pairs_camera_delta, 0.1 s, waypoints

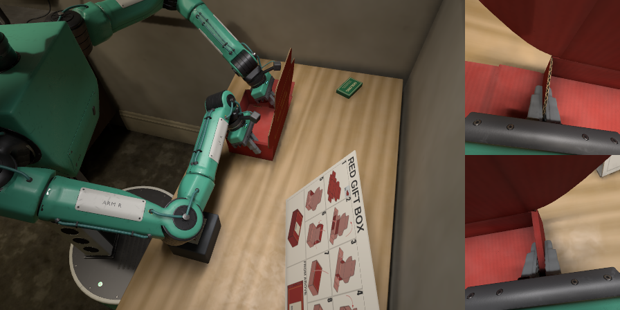R 82 -22 1079, 56 61 56, -31 78 -55, 9. L 168 -187 1222, 61 59 53, -28 79 -55, 2. Base. Camera 905, -8 -60 -80

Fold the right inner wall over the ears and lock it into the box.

R: position x=+3 y=+10 z=+12 rotation rx=-0.3 ry=-0.5 rz=+0.8 grip=+10 | L: position x=+0 y=+5 z=+7 rotation rx=+0.0 ry=+0.5 rz=+0.0 grip=-2 | base forward=+0 left=+0 turn_left=+0.0
